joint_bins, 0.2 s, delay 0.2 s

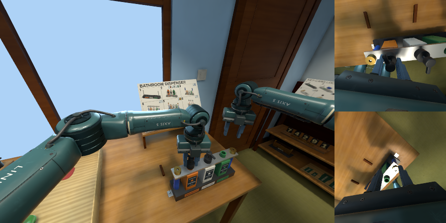R joints 103 57 -97 87 -84 94 54, 501 -354 216, 0 -1 -100, -42 -91 1, 44. L joints 93 -9 -92 74 -85 88 -103, 409 -133 165, -1 -1 -100, -9 -100 1, 32. Torso joints 387. Base. Camera 120 -10 545, 88 -9 -46, -11 -99 0

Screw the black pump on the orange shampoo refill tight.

128 128 128 128 128 128 128 101 127 128 129 127 126 129 51 1 128 128 128 128
